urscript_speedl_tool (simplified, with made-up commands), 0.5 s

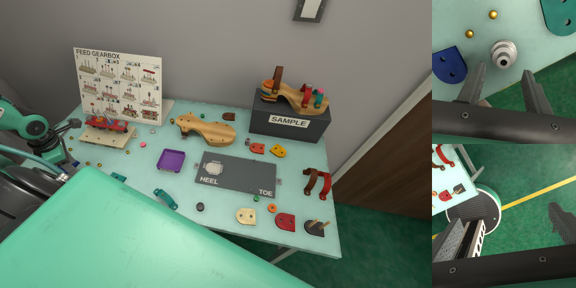R 569 138 131, 0 100 0, 89 0 -46, 110. L -486 571 351, 0 100 0, 57 0 -82, 46. Base. Head 27 52. Camera 659, 0 79 61, 100 0 0

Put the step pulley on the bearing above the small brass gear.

right: speedl(in_tool([0.000, 0.000, 0.000, 0.00, 0.00, 0.00]), a=5)
right: rq_move(0)
left: speedl(in_tool([-0.001, 0.001, 0.009, 0.00, 0.00, 0.00]), a=5)
left: rq_move(148)
set_base([0.000, 0.000, 0.000])
set_head([0.00, 0.00])
